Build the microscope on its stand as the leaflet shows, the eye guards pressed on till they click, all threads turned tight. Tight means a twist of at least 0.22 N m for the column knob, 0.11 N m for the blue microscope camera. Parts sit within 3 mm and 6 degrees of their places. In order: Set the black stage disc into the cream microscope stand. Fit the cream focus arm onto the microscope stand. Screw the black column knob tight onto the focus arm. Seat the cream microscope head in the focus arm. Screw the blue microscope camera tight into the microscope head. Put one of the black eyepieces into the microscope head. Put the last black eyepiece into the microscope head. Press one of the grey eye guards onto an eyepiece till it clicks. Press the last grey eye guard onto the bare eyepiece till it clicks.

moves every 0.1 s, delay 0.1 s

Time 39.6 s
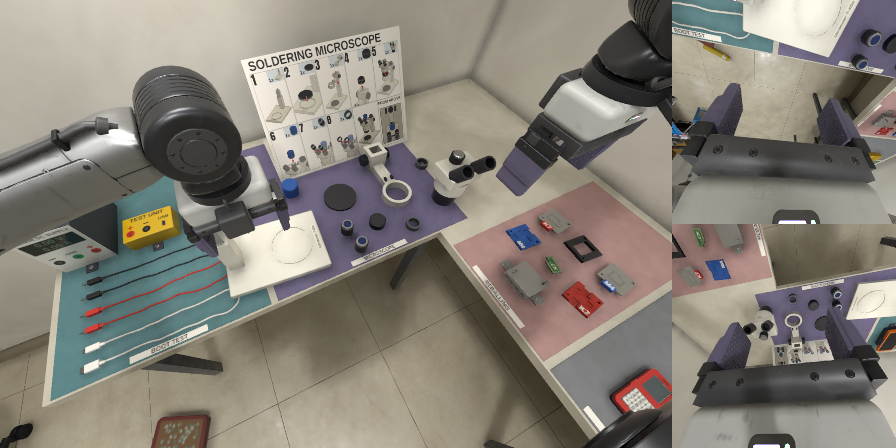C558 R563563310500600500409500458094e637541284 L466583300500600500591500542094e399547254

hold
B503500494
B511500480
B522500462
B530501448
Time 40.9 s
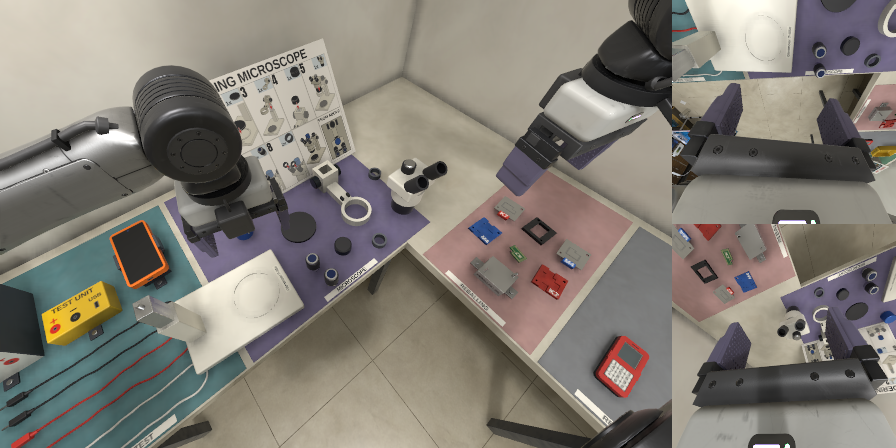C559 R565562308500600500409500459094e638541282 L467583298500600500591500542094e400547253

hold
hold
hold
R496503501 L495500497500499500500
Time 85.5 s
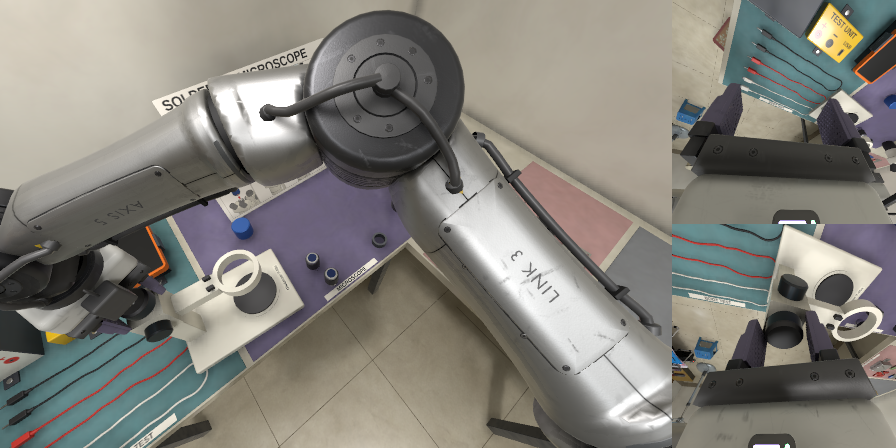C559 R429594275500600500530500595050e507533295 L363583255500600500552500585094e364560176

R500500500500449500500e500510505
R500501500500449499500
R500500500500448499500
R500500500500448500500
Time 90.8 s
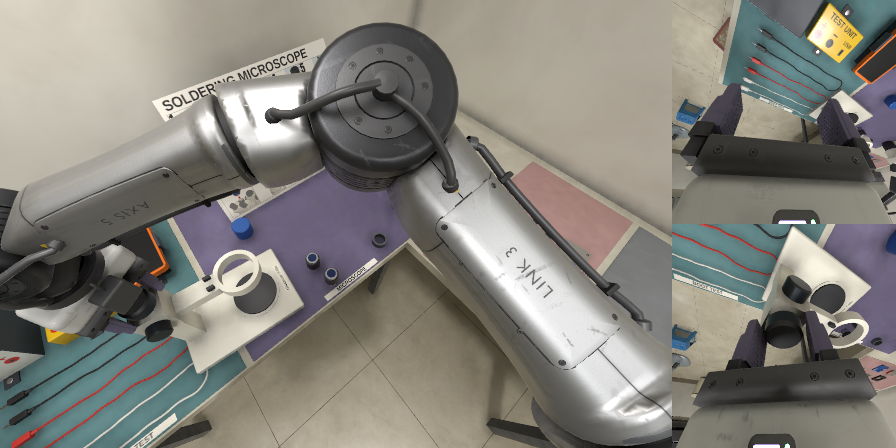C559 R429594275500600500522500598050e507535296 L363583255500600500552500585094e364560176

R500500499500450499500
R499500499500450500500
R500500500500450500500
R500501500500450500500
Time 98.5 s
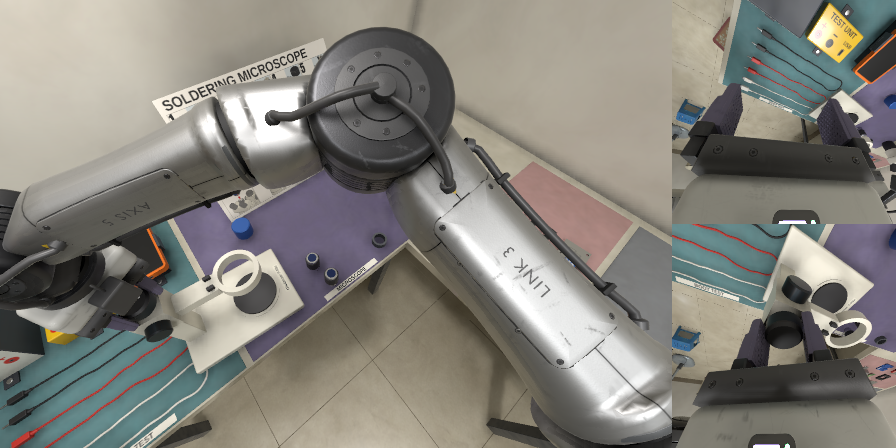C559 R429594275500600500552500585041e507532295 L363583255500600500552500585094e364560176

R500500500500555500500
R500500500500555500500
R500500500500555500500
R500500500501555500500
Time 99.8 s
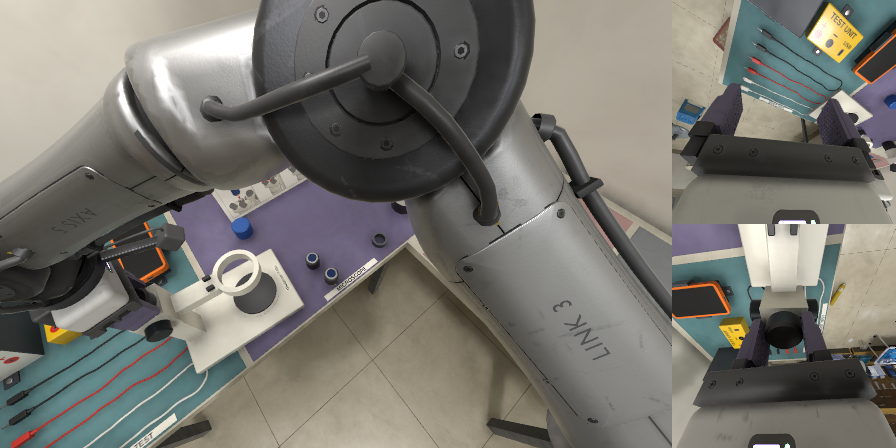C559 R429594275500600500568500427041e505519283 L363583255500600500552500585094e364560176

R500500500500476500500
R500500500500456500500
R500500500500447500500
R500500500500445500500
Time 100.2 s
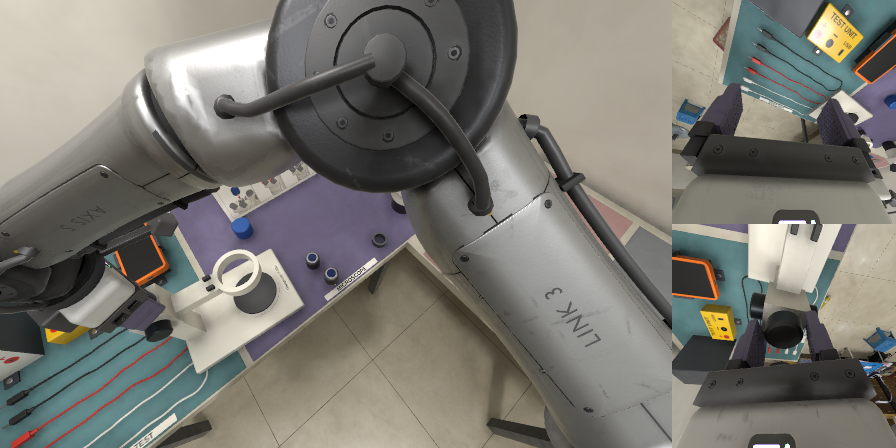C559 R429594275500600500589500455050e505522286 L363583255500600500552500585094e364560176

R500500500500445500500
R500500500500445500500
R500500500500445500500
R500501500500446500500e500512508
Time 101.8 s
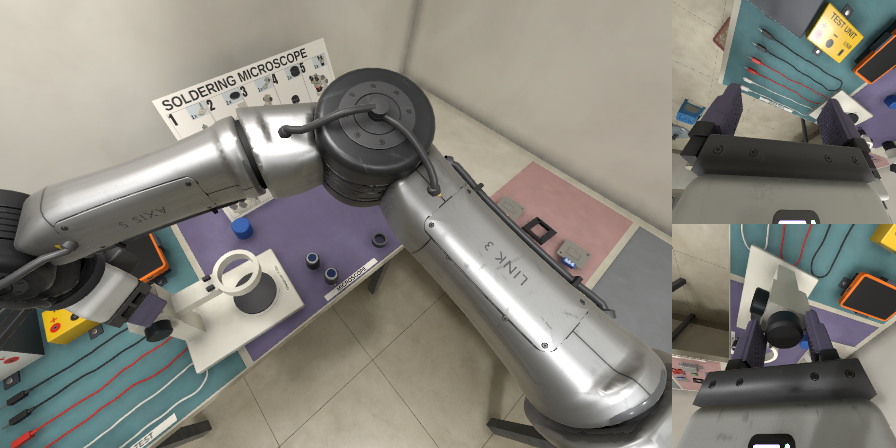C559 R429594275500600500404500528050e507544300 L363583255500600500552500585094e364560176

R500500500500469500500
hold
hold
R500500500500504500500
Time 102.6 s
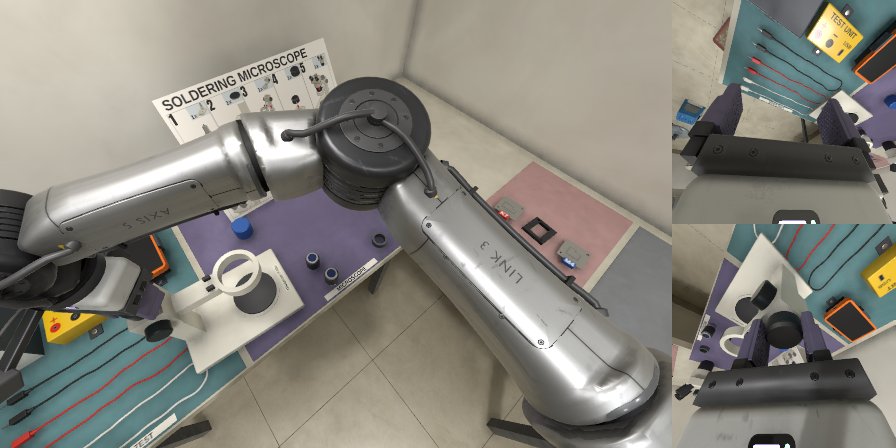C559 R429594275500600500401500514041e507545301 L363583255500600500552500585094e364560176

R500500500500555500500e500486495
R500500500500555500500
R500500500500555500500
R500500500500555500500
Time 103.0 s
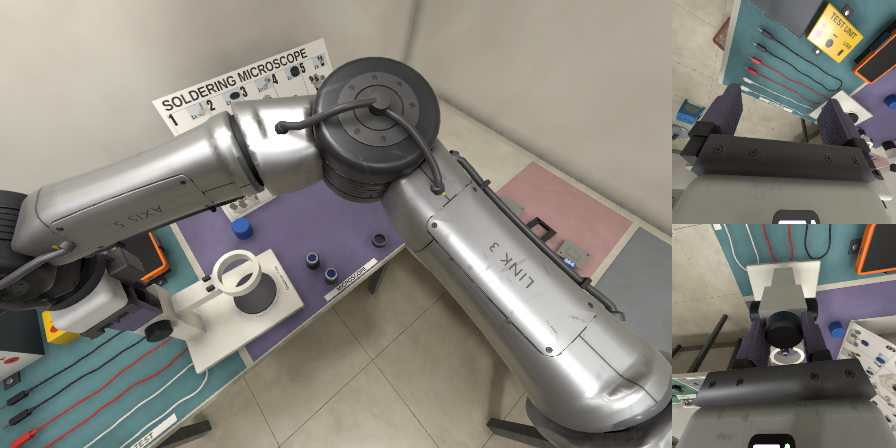C559 R429594275500600500444500583041e507540299 L363583255500600500552500585094e364560176

R500500500500555500500
R500500500500555500500
R500501500500555500500
R500501500500555500500
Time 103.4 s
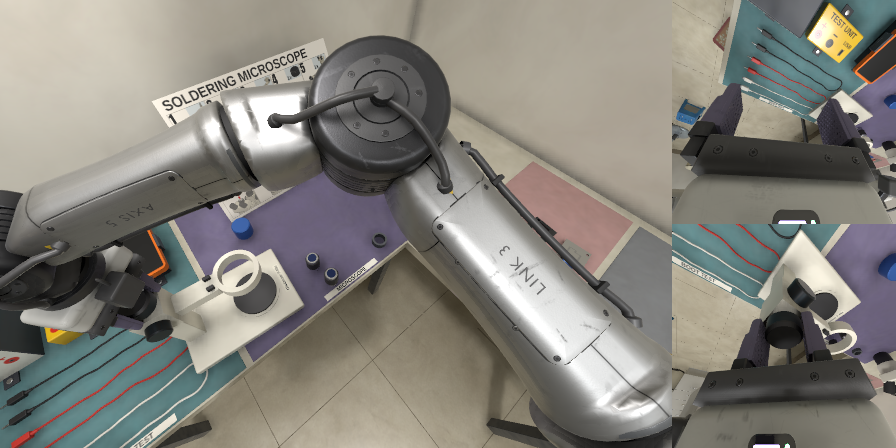C559 R429594275500600500523500597041e507536297 L363583255500600500552500585094e364560176

R500501500500555500500e499484490
R500501500500555500500
R500501500500555500500
R500501500500555500500
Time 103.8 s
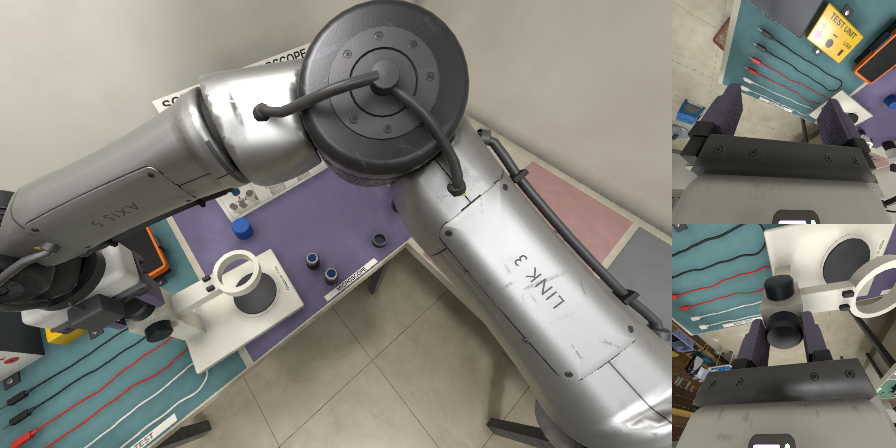C559 R429594275500600500592500539041e506528291 L363583255500600500552500585094e364560176

R500501500500555500500
R500501500500555500500
R500501500501555500500
R500501500501555500500
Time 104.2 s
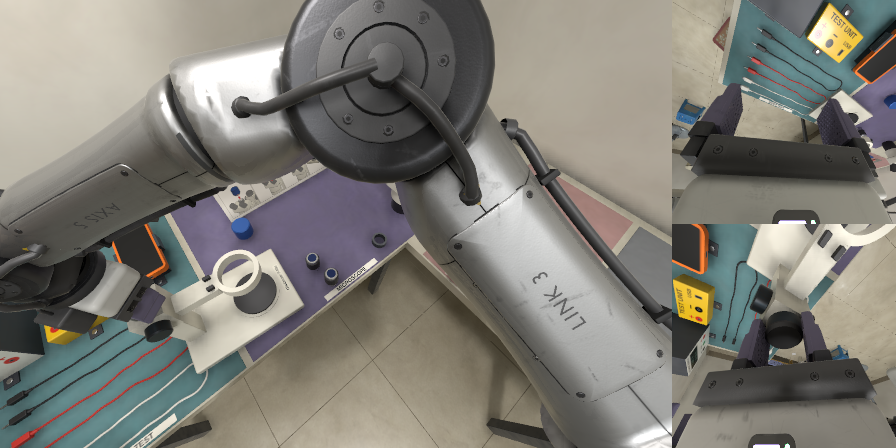C559 R429595275500600500595500468041e506523288 L363583255500600500552500585094e364560176

R500500500500555500500
R500500500500551500500
R500500500500532500500
hold
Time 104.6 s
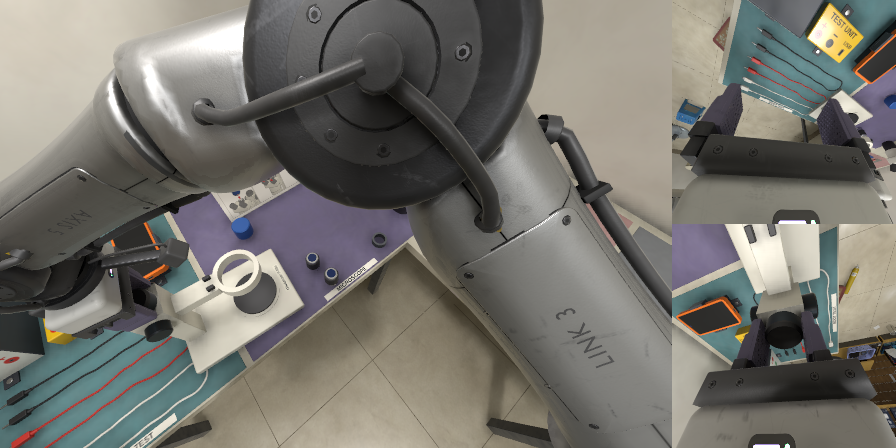C559 R429595275500600500542500409041e504517281 L363583255500600500552500585094e364560176

hold
hold
R500500500501499500509
R500500500501495500500
R500500500500476500500
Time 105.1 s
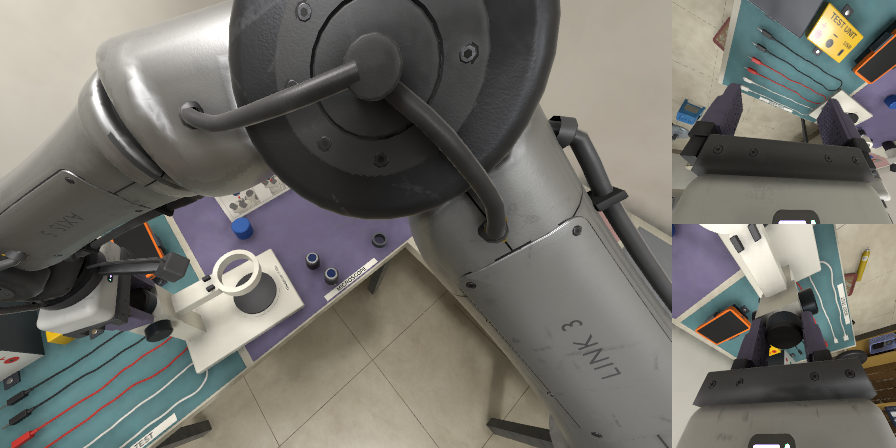C559 R429595275500600500534500406041e504517280 L363583255500600500552500585094e364560176

R500500500500456500500
R500500501500448500500
R500500500500446500500
R500501500500445500500
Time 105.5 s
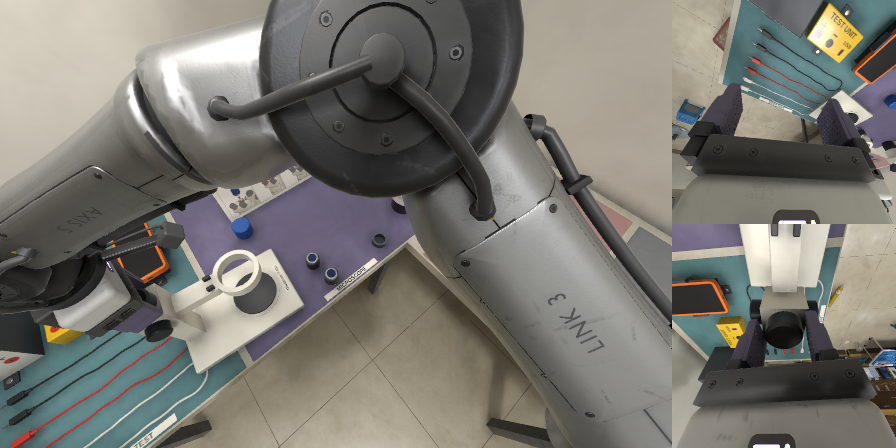C559 R429594275500600500577500437050e505521285 L363583255500600500552500585094e364560176

R500501500500446500500
R500500500500446500500
R500500500500446500500
R500500500500446500500
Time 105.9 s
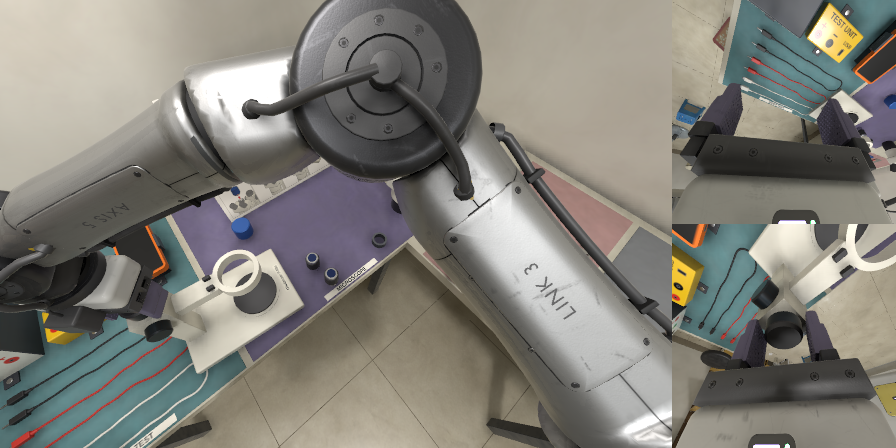C559 R429595275500600500599500514050e506527291 L363583255500600500552500585094e364560176

R500500500500445500500e500511507
R500500500500446500500
R500500500500446500500
R500501500500446500500
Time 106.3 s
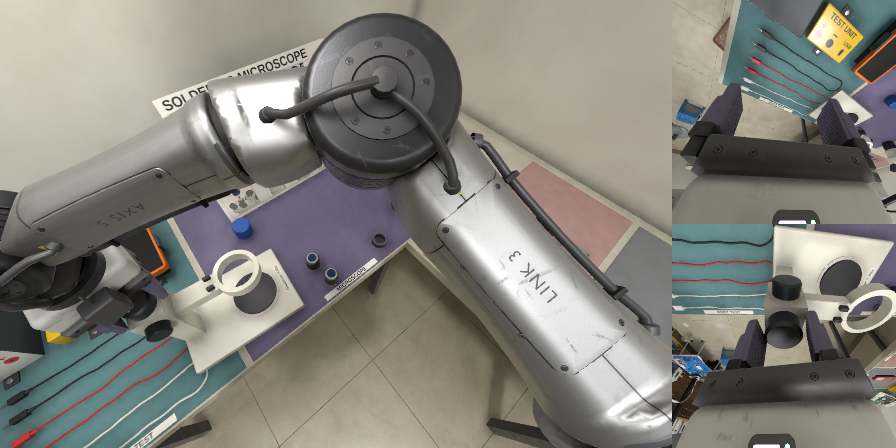C559 R429594275500600500557500582050e507533295 L363583255500600500552500585094e364560176

R500501500500446500500
R500500500500445500500
R500500500500445500500
R500500500500446500500
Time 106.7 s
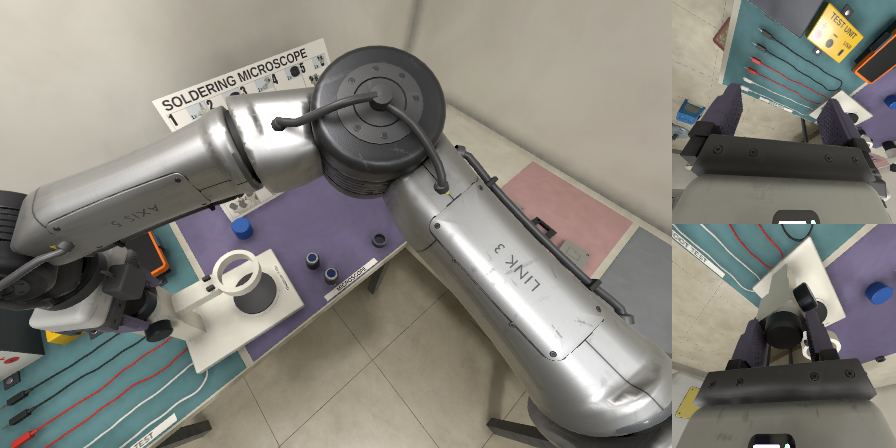C559 R429595275500600500478500598050e507539298 L363583255500600500552500585094e364560176

R500500500500446500500
R500500500500446500500
R500500500500449499496
R500500500500469500500
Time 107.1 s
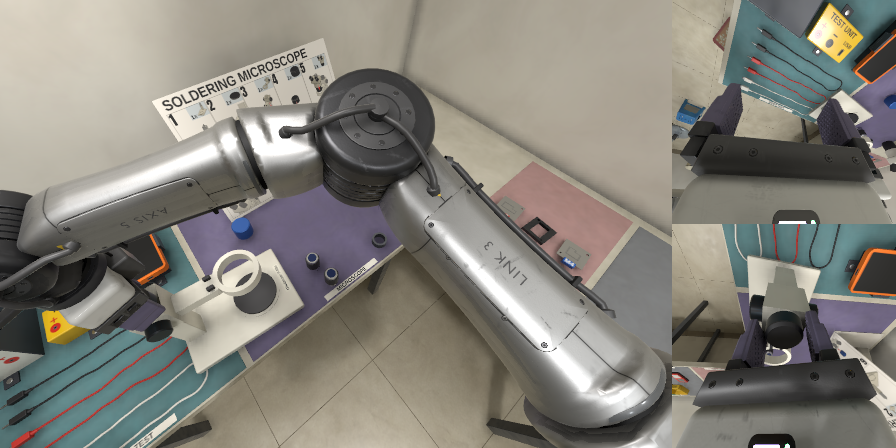C559 R429595275500600500414500551050e507544300 L363583255500600500552500585094e364560176

R500500499500490500500
R500500500500499500496e499495498
R500501500500500500496e499495498
R500500500500501500496e500499500
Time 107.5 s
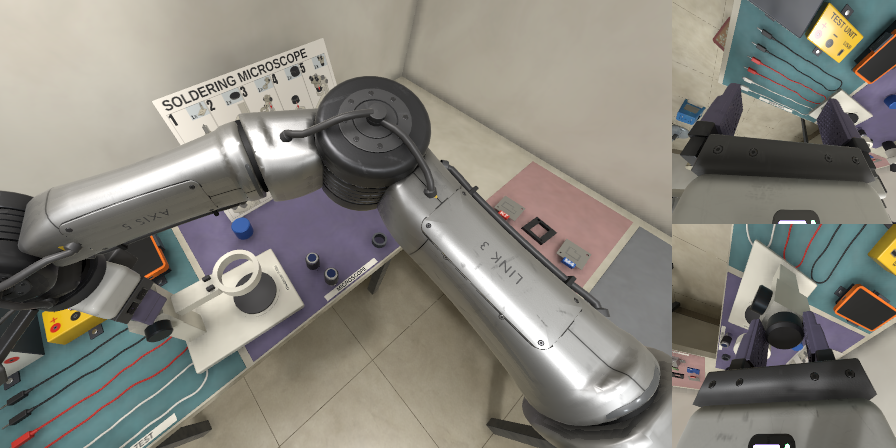C559 R429595275500600500403500525044e507545300 L363583255500600500552500585094e364560176

R500500500500504500496
R500500500500523500500
R500500500500544500496
R500500500500553500500
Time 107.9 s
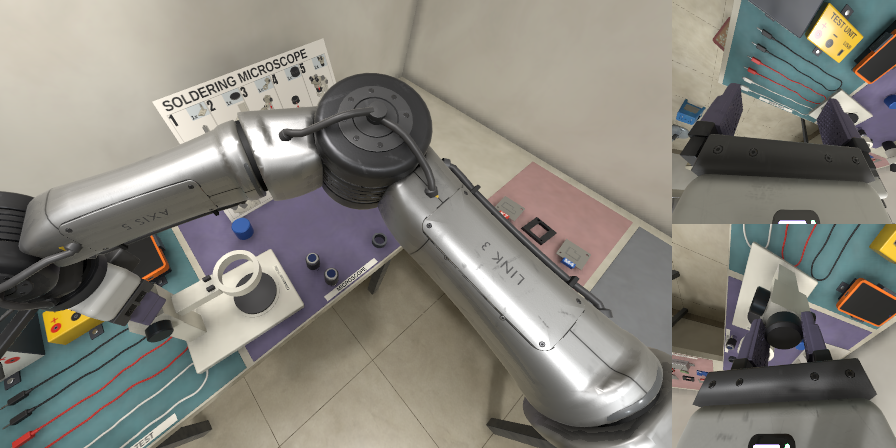C559 R429595275500600500412500547041e507543300 L363583255500600500552500585094e364560176

R500500500500555500500
R500500500500555500500
R500500500500555500500
R500500500500555500500e500485493
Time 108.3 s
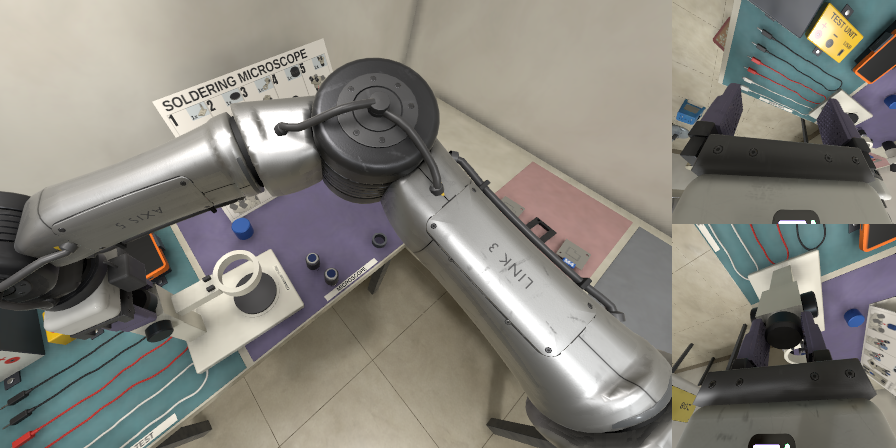C559 R429595275500600500465500594041e507540299 L363583255500600500552500585094e364560176

R500500500500555500500
R500500500500555500500
R500500500500555500500
R500500500500555500500
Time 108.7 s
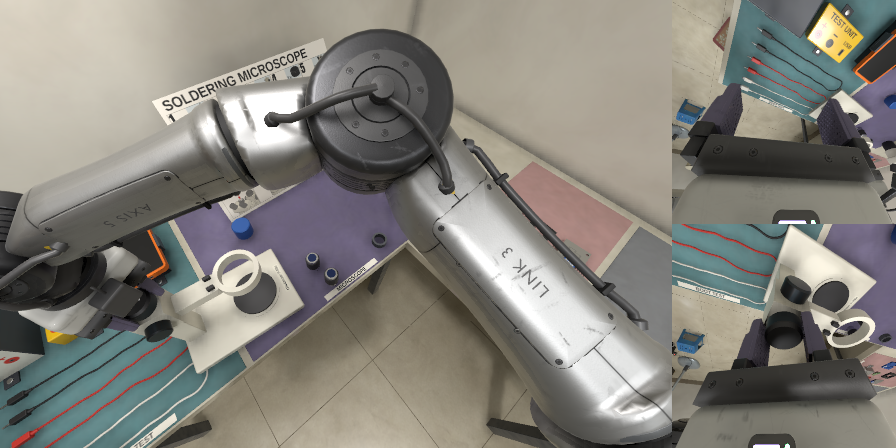C559 R429595275500600500546500589041e506534296 L363583255500600500552500585094e364560176

R500500500500555500500
R500500500501555500500
R500500500501555500500
R500500500500555500500
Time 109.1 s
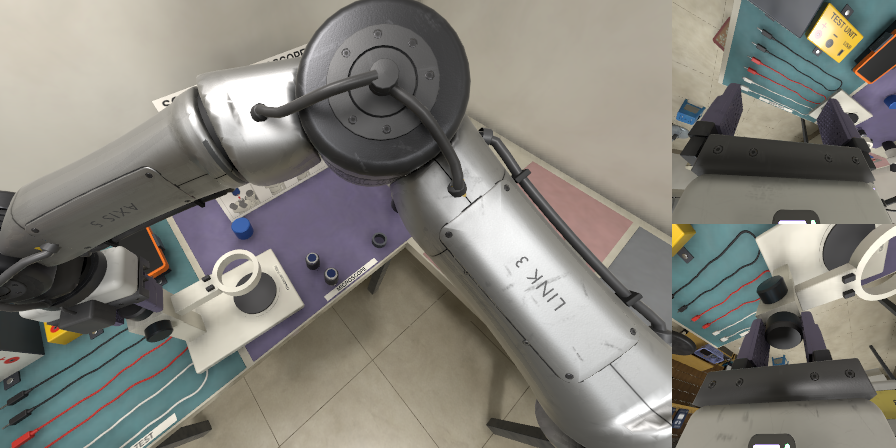C559 R429595275500600500597500526041e506529292 L363583255500600500552500585094e364560176

R500500500500555500500
R500500500500555500500e497482483
R500500500501555500500
R500500500501555500500
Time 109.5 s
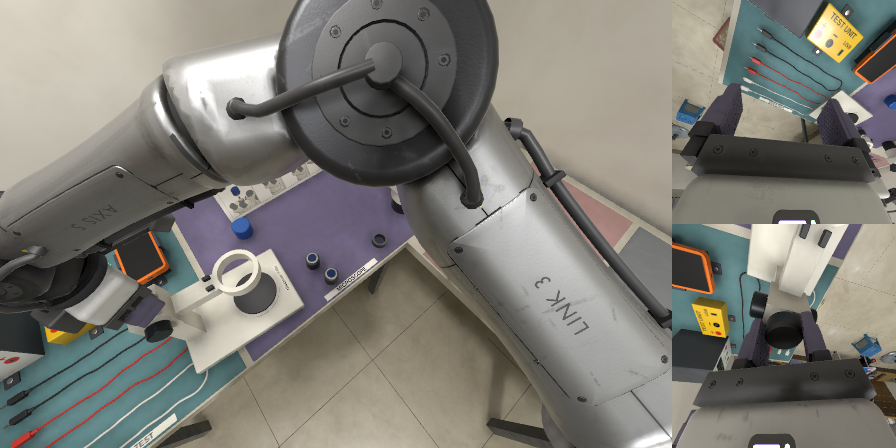C559 R429595275500600500584500446041e505522286 L363583255500600500552500585094e364560176

R500500500501551500500
R500500500500533500500
hold
hold
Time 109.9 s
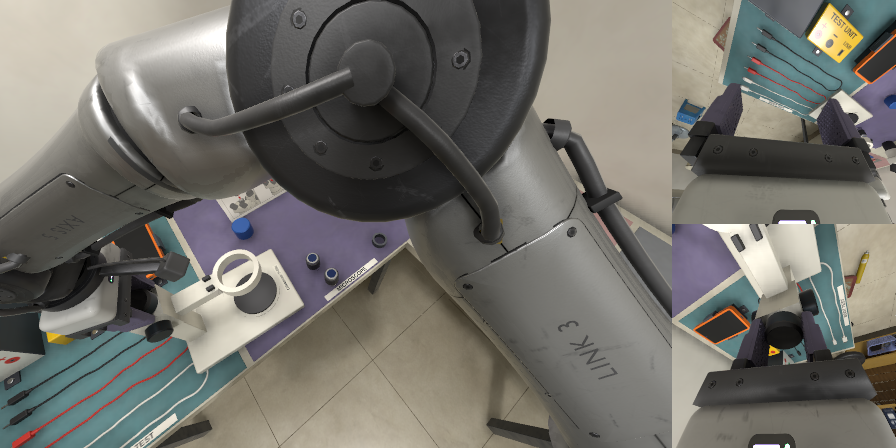C559 R429595275500600500532500405041e504517280 L363583255500600500552500585094e364560176

hold
R500500500500502500517
hold
hold
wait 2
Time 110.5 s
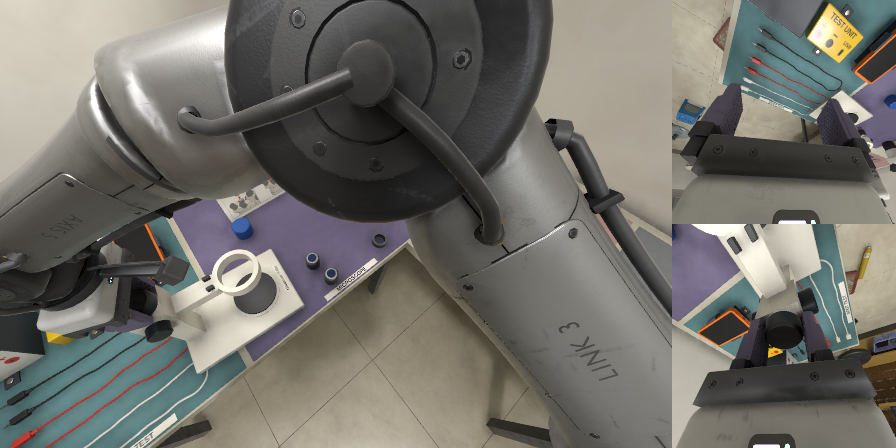C559 R429595275500600500530500404048e504517280 L363583255500600500552500585094e364560176

hold
hold
hold
R500498500
R501494500
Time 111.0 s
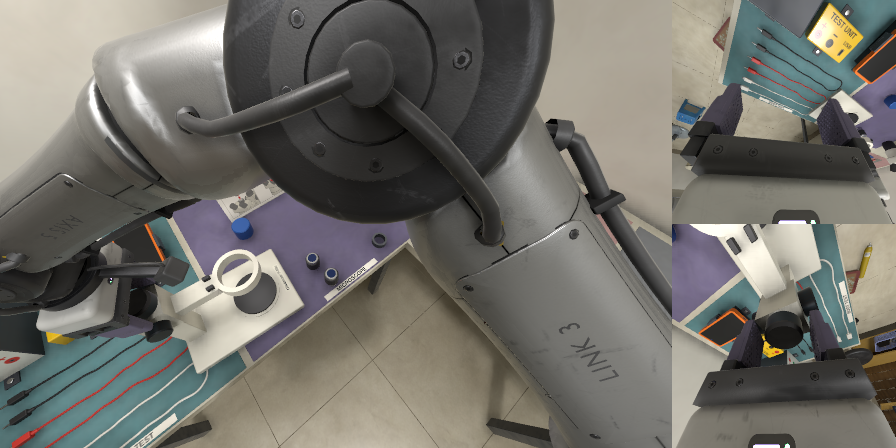C559 R429595275500600500529500404058e504517279 L363583255500600500552500585094e364560176

R503489502500498500500
R506484505500496500500
R513481510500493500490
R522481516500489500500
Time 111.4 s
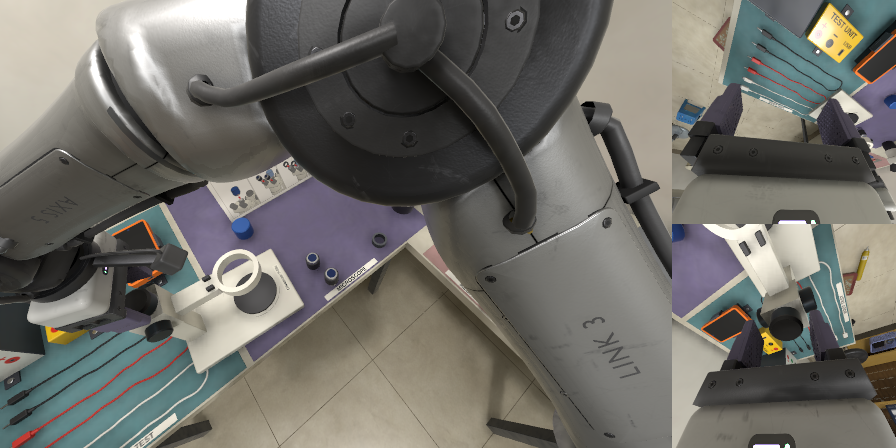C559 R431590277500600500533500406058e506515280 L363583255500600500552500585094e364560176

R530483522500485500500
R535486526500483500500
R537489527500481500500
R537492527500481500500
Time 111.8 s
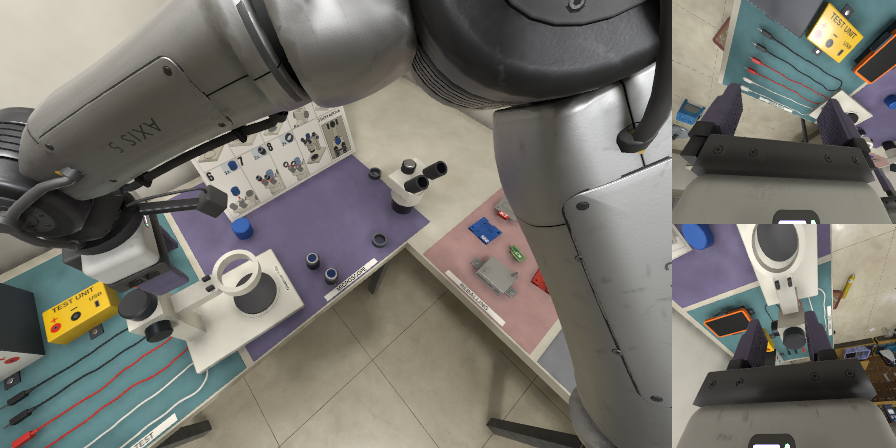C559 R446582288499600500557500418048e524509290 L363583255500600500552500585094e364560176

R537497528500481499500
R538502528500481499500
R538505528500481500500
R538506528500481500500
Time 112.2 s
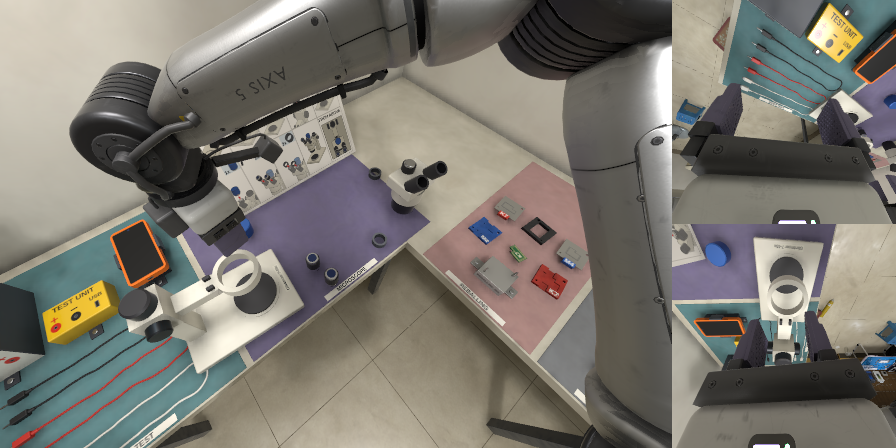C559 R461582299500600500576500435048e536509298 L363583255500600500552500585094e364560176

R538506528500481499500
R538506528500481499500
R537507528500481500500
R538507528500481500500
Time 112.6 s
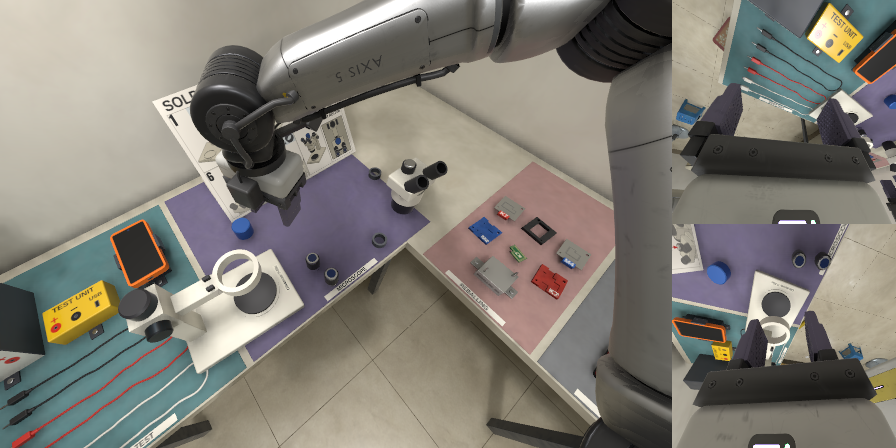C559 R480585312500600500593500463048e558515307 L363583255500600500552500585094e364560176

R538506528500481500500
R538507528500481500500
R538507528500481499500
R538506528501481499500
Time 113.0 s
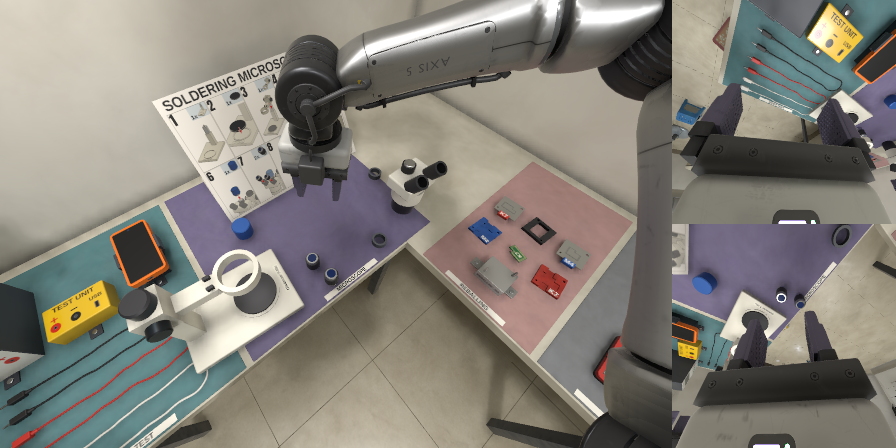C559 R494588323500600500599500488048e571521311 L363583255500600500552500585094e364560176

R538506528501481500500e533513501
R537507527500481500500
R537506528500481500500
R538507528500481500500
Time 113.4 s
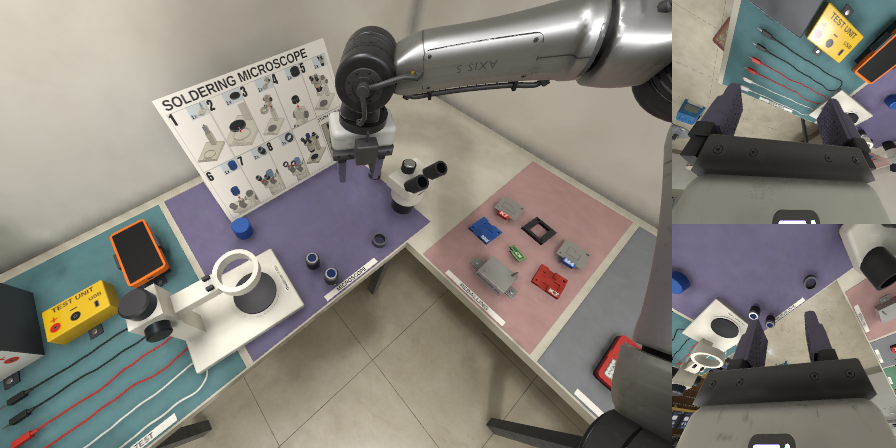C559 R513591337500600500598500521048e590529312 L363583255500600500552500585094e364560176

R538507528500481499500
R538507528500481499500
R537507527500481500500e522512496
R535507526500482500500
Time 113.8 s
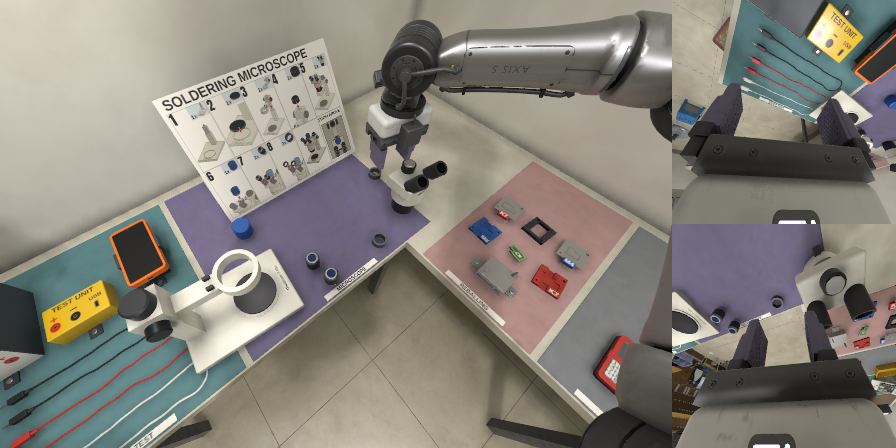C559 R528593348500600500590500545048e599535311 L363583255500600500552500585094e364560176

R530508522501485500500
R523511517501488500500
R514510511500492500500
R506508505
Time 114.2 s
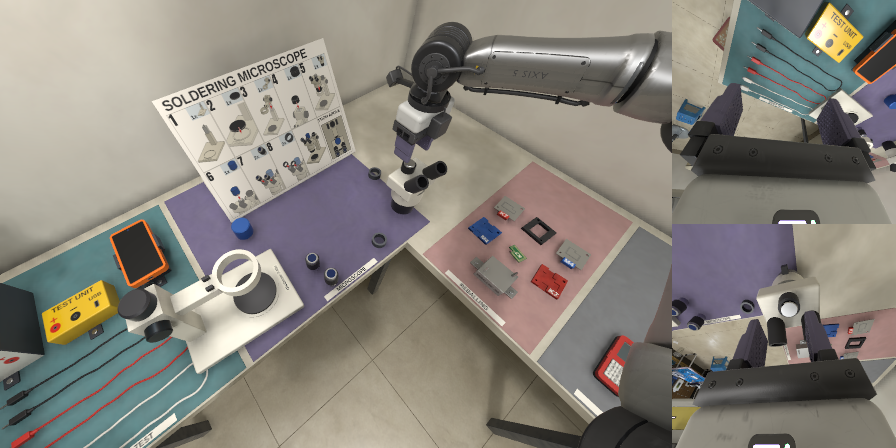C559 R540598356500600500578500562048e606540309 L363583255500600500552500585094e364560176

R502505501
R500502500
hold
hold
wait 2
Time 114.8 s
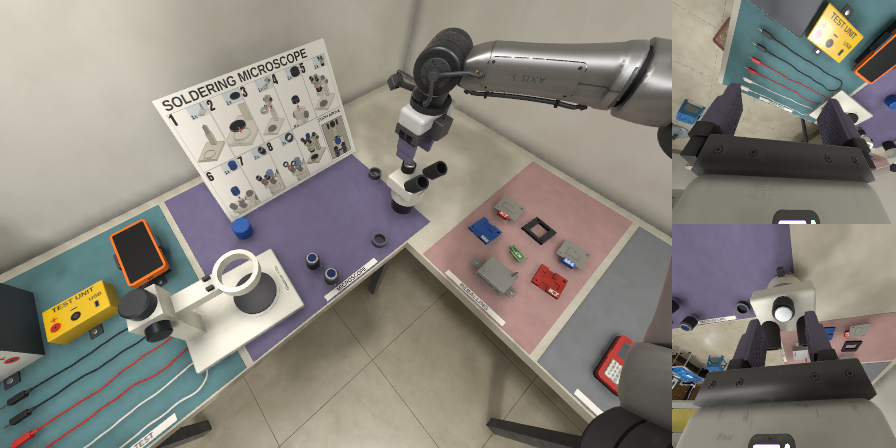C559 R541599357500600500577500563048e607541310 L363583255500600500552500585094e364560176

R500503500
R500508500
R500515500
R500520499
R500522499
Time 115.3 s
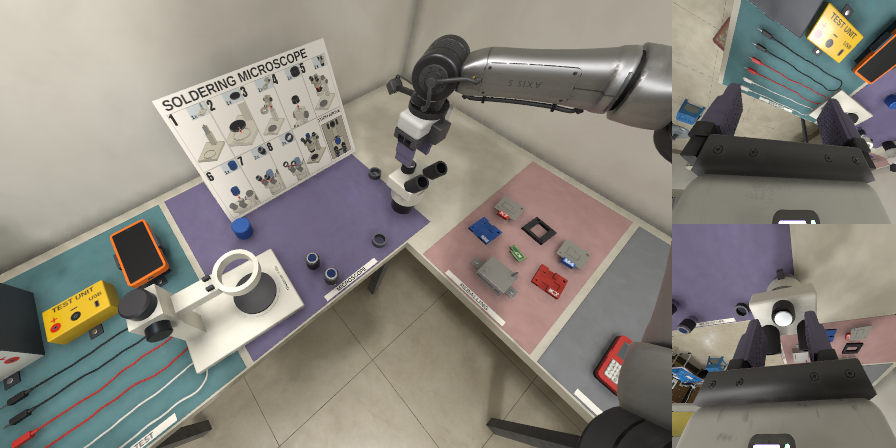C559 R541603357500600500577500563048e606543310 L363583255500600500552500585094e364560176

R499520500500499500460e500514504
R500513500500499500460e501513503
R500506500500500500460
R500502500500500500460
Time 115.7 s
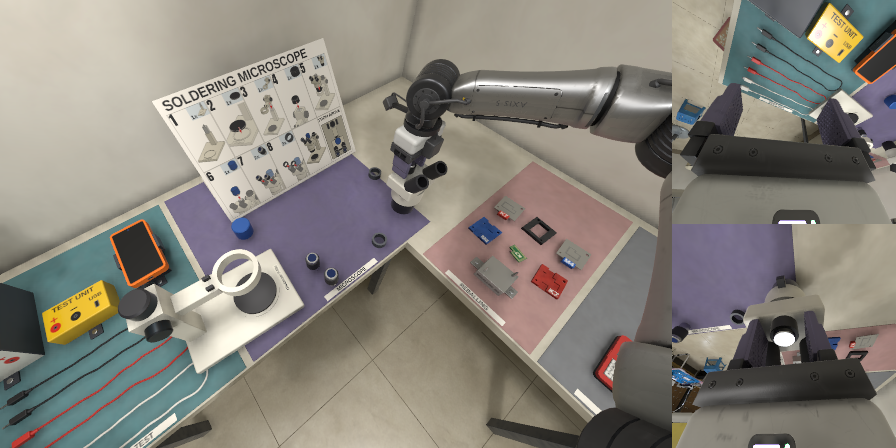C559 R541611357500600500577500564043e607548312 L363583255500600500552500585094e364560176

R500501500500500500466
hold
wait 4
R500497500
R499493499
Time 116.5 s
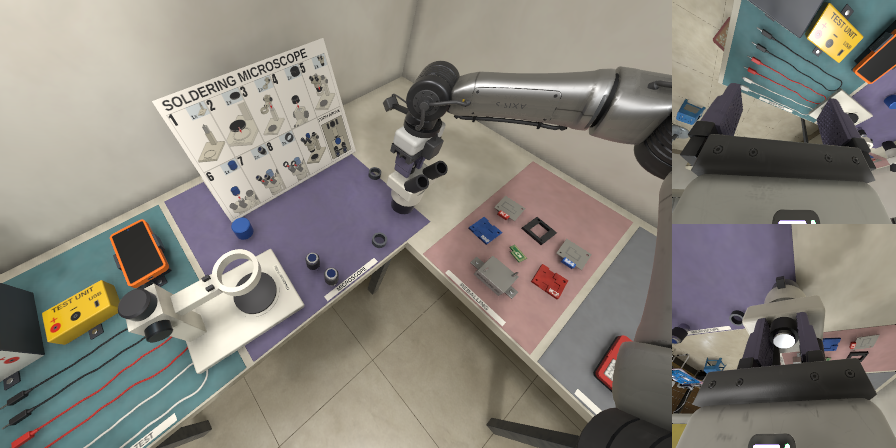C559 R541611357500600500577500564031e607548312 L363583255500600500552500585094e364560176

R494485496500498500500
R488476493500494500500
R479469487500490500500
R472471481500487500500
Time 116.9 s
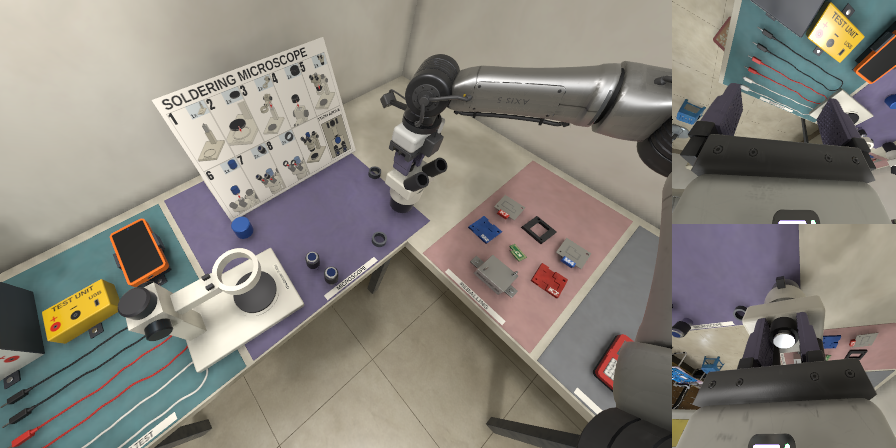C559 R538607355500600500574500567031e606546312 L363583255500600500552500585094e364560177

R466475476500484500500e481484504
R464477473499483499500e478483504
R463476473500482499500e475483504
R463477473500482500500e474485504
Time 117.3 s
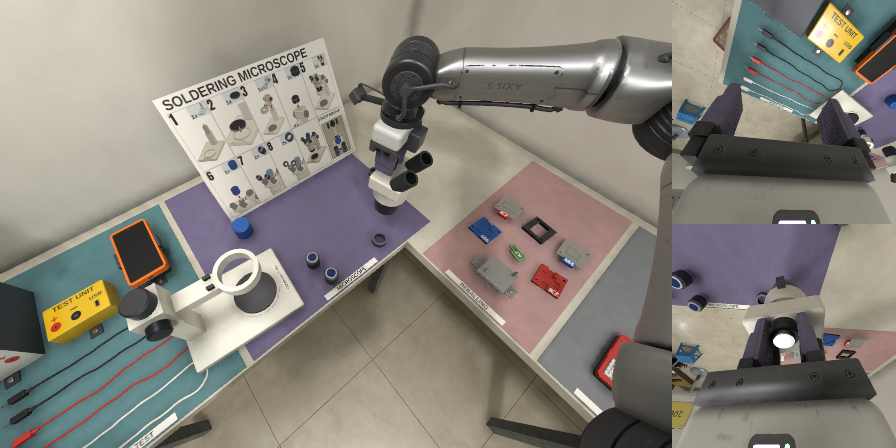C559 R522595343500600500554500584031e596539313 L363583255500600500552500585094e364560177

R463477473500482500500e472486504
R463478472500482499500e470485503
R463477472500482499500e468485502
R463477473499482500500e467485501
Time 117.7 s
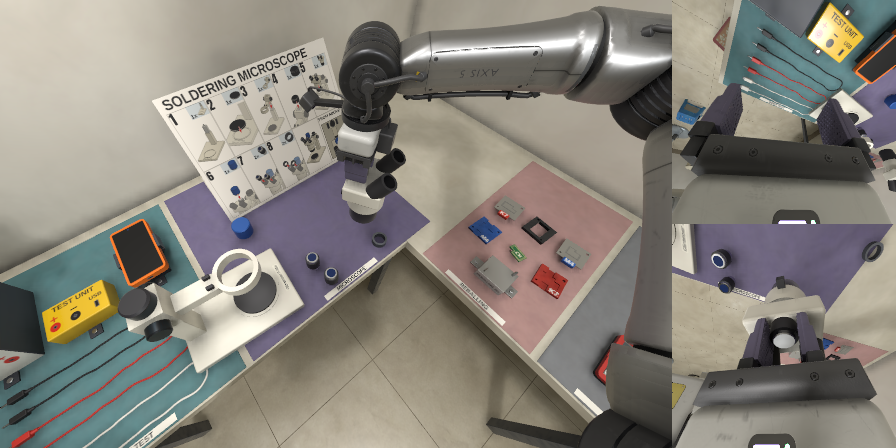C559 R506587330500600501529500596031e584532315 L363583255500600500552500585094e364560177

R463477473500482500500e466485499
R463477473500483500500e465486498
R463477473500483499500e464487497
R463478473500482499500e463488495
